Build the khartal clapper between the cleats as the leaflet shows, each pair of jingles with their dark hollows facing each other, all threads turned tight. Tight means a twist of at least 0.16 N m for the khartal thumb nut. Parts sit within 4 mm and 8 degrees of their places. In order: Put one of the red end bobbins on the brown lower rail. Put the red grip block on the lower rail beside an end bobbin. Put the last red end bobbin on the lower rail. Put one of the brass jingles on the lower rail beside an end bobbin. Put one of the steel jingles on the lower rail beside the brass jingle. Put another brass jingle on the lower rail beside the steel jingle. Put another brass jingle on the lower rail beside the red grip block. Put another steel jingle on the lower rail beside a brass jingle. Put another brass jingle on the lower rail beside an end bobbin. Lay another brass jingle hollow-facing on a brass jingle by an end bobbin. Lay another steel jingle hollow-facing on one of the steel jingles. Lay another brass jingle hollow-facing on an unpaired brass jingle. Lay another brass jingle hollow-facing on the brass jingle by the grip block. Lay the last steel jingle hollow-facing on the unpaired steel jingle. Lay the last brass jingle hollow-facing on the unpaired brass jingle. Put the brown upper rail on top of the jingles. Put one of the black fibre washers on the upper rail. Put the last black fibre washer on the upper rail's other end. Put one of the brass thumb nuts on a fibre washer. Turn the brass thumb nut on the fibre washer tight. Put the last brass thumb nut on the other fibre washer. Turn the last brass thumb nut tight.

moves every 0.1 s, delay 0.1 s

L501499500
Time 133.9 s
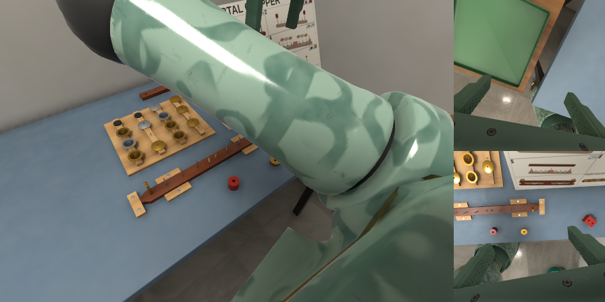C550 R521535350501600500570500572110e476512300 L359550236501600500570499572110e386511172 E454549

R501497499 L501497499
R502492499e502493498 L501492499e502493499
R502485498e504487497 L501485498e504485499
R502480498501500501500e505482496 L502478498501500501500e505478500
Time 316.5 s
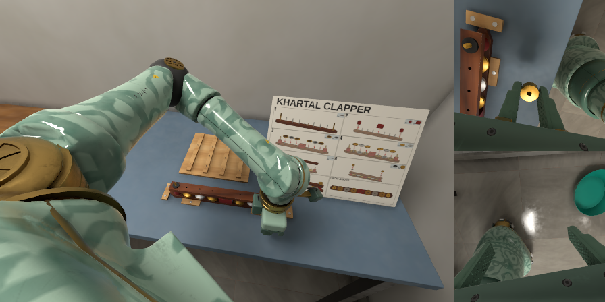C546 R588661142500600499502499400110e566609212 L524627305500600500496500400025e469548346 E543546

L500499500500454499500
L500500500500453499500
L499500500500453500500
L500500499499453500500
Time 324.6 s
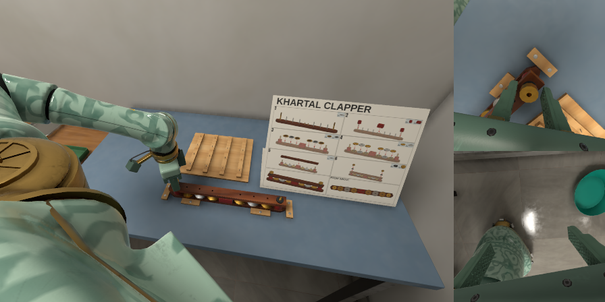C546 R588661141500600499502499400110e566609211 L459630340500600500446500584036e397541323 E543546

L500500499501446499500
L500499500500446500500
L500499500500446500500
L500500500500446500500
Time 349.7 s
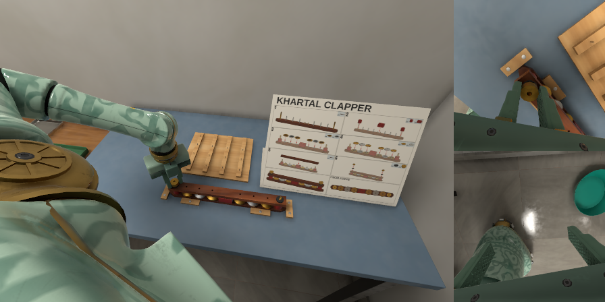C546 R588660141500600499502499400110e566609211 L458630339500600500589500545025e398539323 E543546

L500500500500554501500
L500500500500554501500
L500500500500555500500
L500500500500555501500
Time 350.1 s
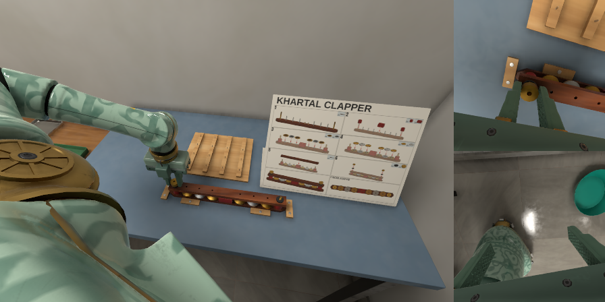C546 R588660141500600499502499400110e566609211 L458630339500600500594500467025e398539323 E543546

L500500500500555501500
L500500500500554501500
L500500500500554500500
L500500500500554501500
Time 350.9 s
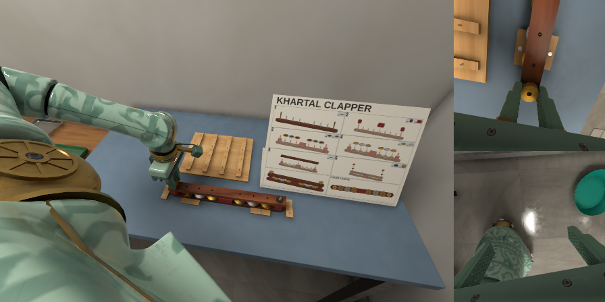C546 R588660141500600499502499400110e566609211 L458630339500600500459500409023e398538324 E543546

L500500500500554501500
L500500500500554501500
L500500500500555501500
L500500500500551500500
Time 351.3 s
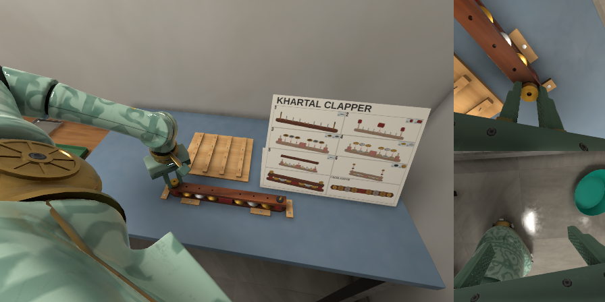C546 R588660141500600499502499400110e566609211 L458630339500600500405500467023e398538324 E543546

L500500500500532500500
L500500500500512500500
Re500500500 Le499503498
hold
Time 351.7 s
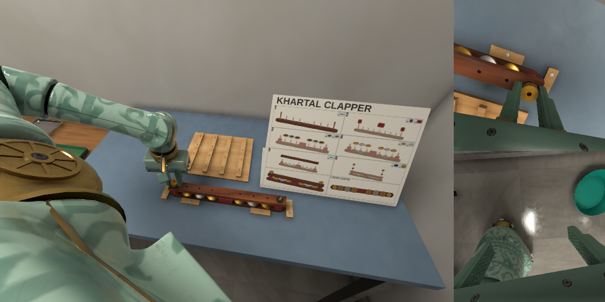C546 R588660141500600499502499400110e566609211 L458630339500600500400500506023e398539324 E543546

hold
hold
L500500500500522501500
L500500500500544501500
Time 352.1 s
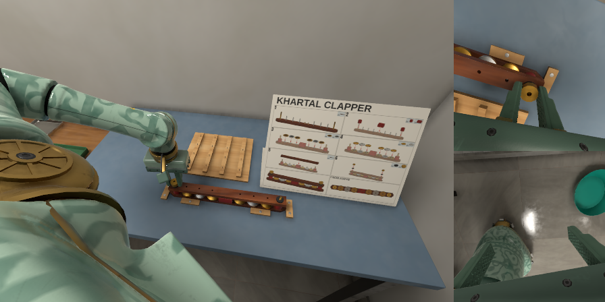C546 R588660141500600499502499400110e566609211 L458630339500600500400500509023e398539324 E543546

L500500500500552500500
L500500500500550500500
L500500500500532500500
hold
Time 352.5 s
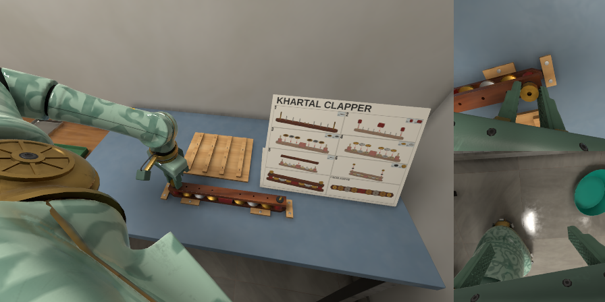C546 R588660141500600499502499400110e566609211 L458630339500600500431500572025e398539324 E543546

hold
hold
L500500500500522500500
L500500500500543501500
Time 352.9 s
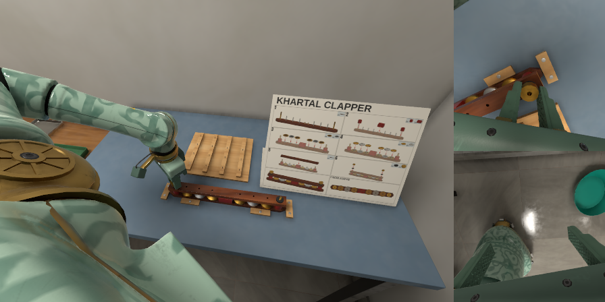C546 R588660141500600499502499400110e566609211 L458630339500600500437500578024e398539324 E543546

L499500499500551501500
L499500499500549500500
L500500500500532500500
hold
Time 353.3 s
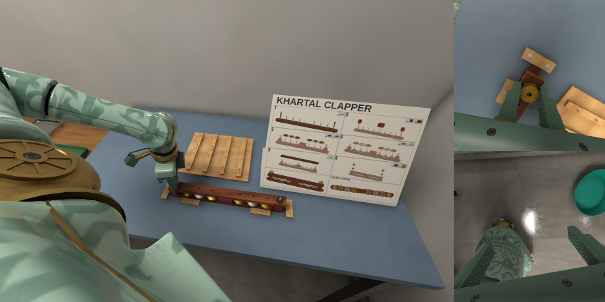C546 R588660141500600499502499400110e566609211 L458630339500600500501500600025e398539324 E543546

L500499500500502500500
hold
hold
L500499500500500500522
hold
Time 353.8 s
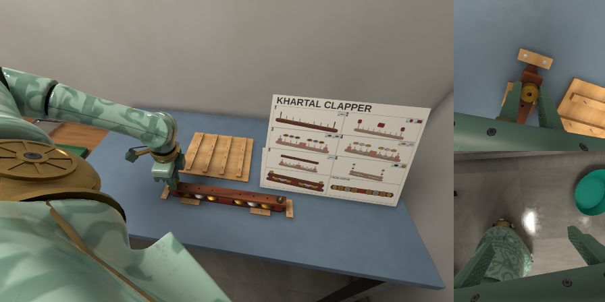C546 R588660141500600499502499400110e566609211 L458630339500600500506500600024e398539324 E543546

hold
hold
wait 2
L501487500500499500500
L503473501500497500500
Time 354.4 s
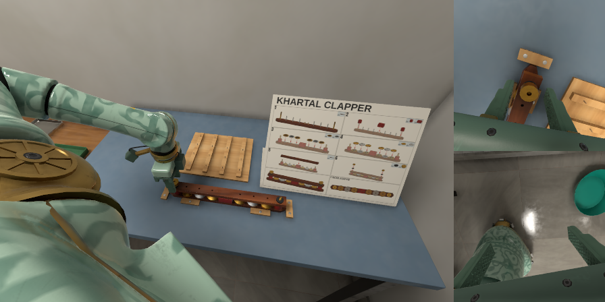C546 R588660141500600499502499400110e566609211 L458629339500600500506500600046e398538323 E543546

L509465505501492500500
L514463510500486500500
L518463513500483500500
L519464513500482500500
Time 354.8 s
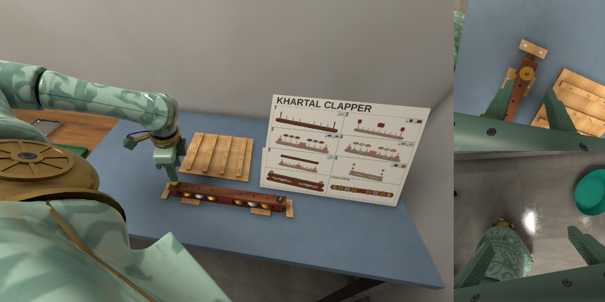C546 R588660141500600499502499400110e566609211 L463614343500600500491500600046e398536323 E543546

L520464512500481500500
L519465512500482500500
L517470511500485500500
L513477509500488500500
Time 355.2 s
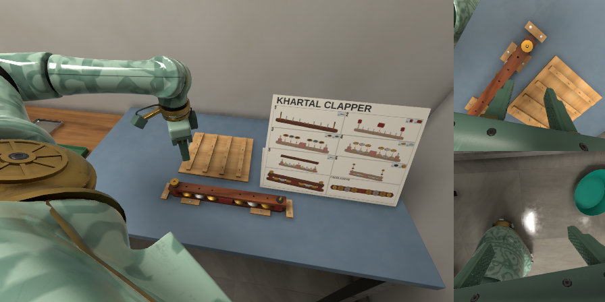C546 R588660141500600499502499400110e566609211 L471599348500600501466499594046e402539328 E543546

L507487505500493500500
hold
hold
hold
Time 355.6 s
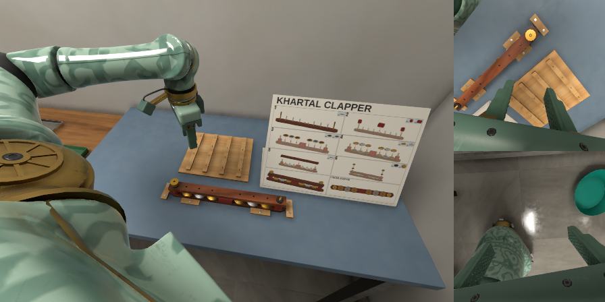C546 R588660141500600499502499400110e566609211 L473594350500600501458499591046e404540329 E543546

hold
B500501499
B502508492
B505520479
B509532466
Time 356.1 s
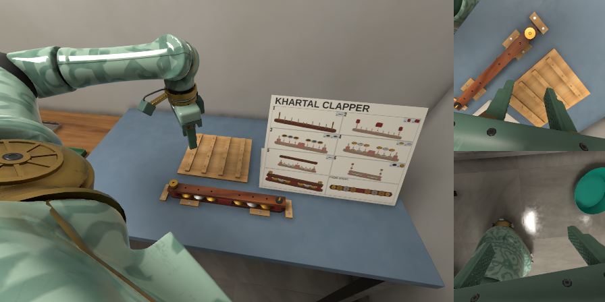C546 R588661142499600500502500400110e565609212 L473594350499600501458499591046e404540330 E543546

B512541456
B515547449
B516549446
B514546450
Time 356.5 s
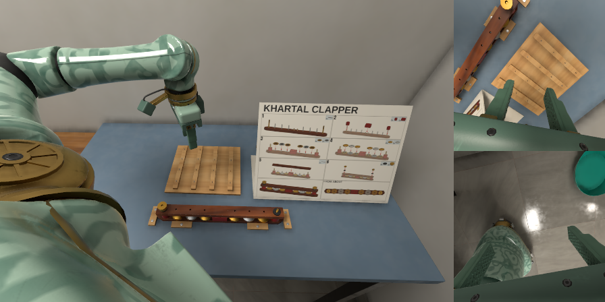C546 R588660141500600499502499400110e566609211 L473595350499600501458499591046e404540329 E543546

B511539459
B507527472
B504513486
hold
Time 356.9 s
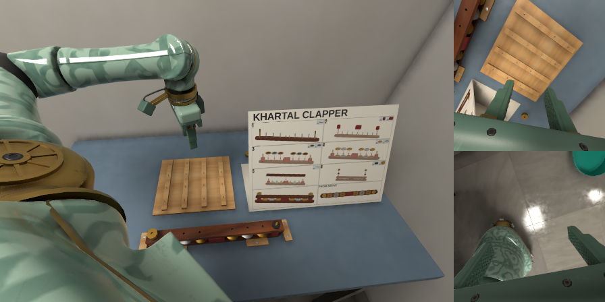C546 R588660141500600499502499400110e567609211 L474595350500600500458500591046e405540329 E543546

hold
L500499499
hold
hold
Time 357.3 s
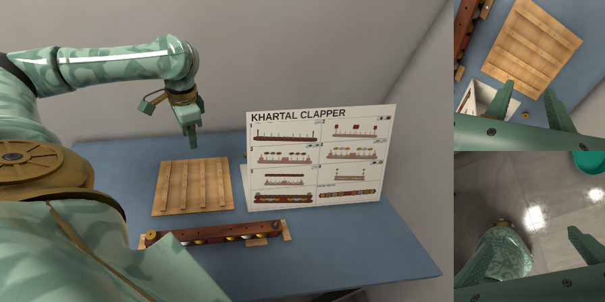C546 R588660141500600499502499400110e566609211 L473594350500600501458499591046e404540329 E543546

hold
hold
hold
L505507509500495500500
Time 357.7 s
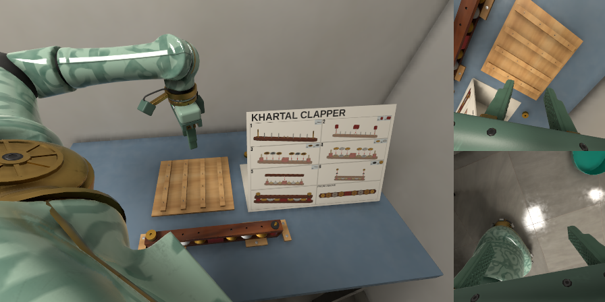C546 R588660141500600499502499400110e566609211 L473594350499600501458499591046e404540329 E543546

L512515518499489500500
L517522526499485500500
L518526530500483499500
L519527532501482499500
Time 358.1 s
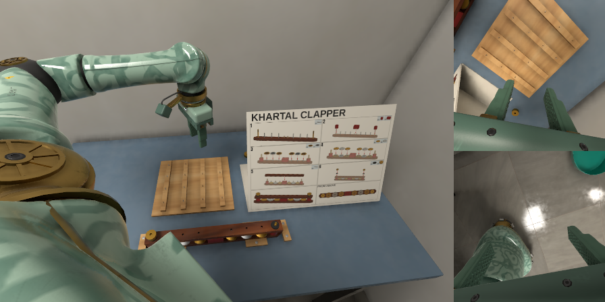C546 R588660141500600499502499400110e566609211 L480603360500600499440501580046e412546335 E543546

L521526532501482500500
L524524531501482500500
L527524529501481500500
L530522526501481500500
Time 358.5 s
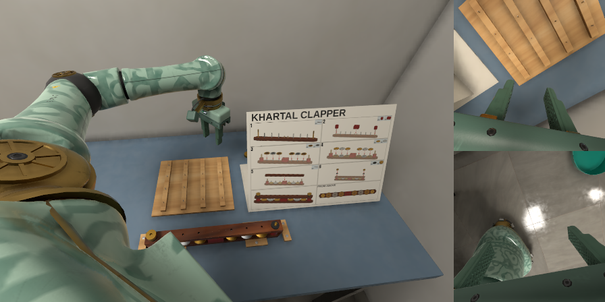C546 R588660141500600499502499400110e566609211 L490614373499600499420500561046e427555340 E543546

L533521522501482499500
L537520516502482499500
L539520511502482500500
L540521506501481500500
